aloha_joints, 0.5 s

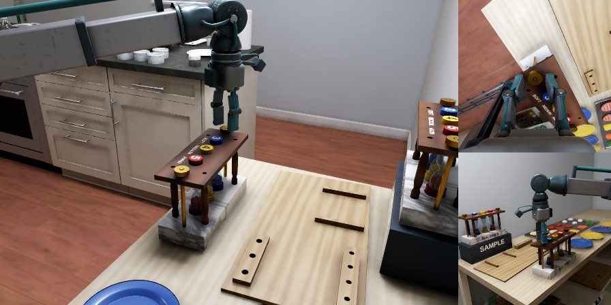R joints -43 98 148 148 0 -98 -20, 593 516 178, 0 0 -100, 90 -44 0, 40. Torso joints 692. Base. Camera 936 -220 488, -37 82 -43, 91 42 1
[-0.759, 1.707, 0.148, 0.148, 0.003, -1.703, -0.354, 0.42, 0.692, 0.000, 0.000, 0.000]

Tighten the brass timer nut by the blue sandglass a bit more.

[-0.758, 1.695, 0.148, 0.148, 0.003, -1.690, -0.355, 0.42, 0.692, 0.000, 0.000, 0.000]
